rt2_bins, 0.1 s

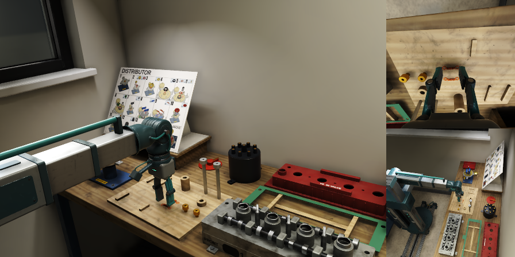R 54 -668 42, 0 0 -100, 100 -5 0, 36. Base. Camera -609 -66 587, 62 -71 -34, -77 -63 -8

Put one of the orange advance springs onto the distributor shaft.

0 128 128 126 128 128 128 158 128 128 128
